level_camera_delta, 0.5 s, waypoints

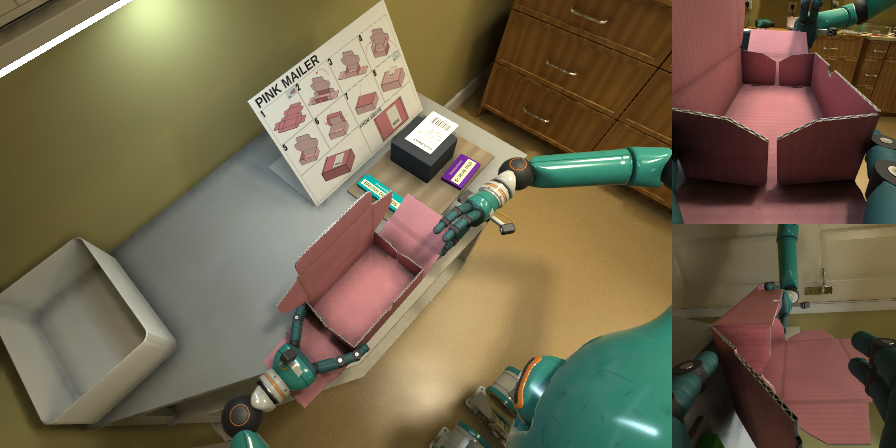R 145 706 315, -76 6 -65, -5 -100 -4, 106, tips 0 -62 146, 12 61 147, -12 61 147. L -76 753 163, 70 16 69, 70 0 -71, 126, tips 0 69 148, 12 -88 139, -12 -88 139. Base. Camera 792, -9 88 46, 99 10 0

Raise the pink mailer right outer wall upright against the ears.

R439494543489500485500t500500500i500501500m500500500 L500500500500500500499t500496501i500502501m500501501 B500500500
